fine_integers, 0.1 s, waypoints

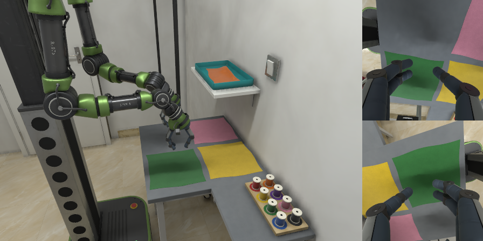R 421 -196 163, 0 0 -100, -98 18 0, 36, tips 0 -27 146, 12 27 147, -12 26 147. L 424 7 163, 0 1 -100, 100 6 0, 37, tips 0 28 146, 12 -27 147, -12 -26 147. Base. Camera 263 -1042 777, 17 85 -50, 98 -21 -3
42059,-19555,16278,20083,-24153,-62,3647,0,-2707,14554,1152,2652,14656,-1151,2650,14666,42378,718,16256,-21535,-22823,-114,3698,0,2784,14562,1151,-2652,14709,-1152,-2595,14677,0,0,0

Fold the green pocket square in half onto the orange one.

39833,-23964,9207,19912,-24372,38,3560,0,-2712,14550,1152,2665,14653,-1151,2574,14656,40265,-3688,9178,-22264,-22302,-137,3667,0,2703,14555,1151,-2576,14699,-1152,-2568,14669,-11,-73,-1
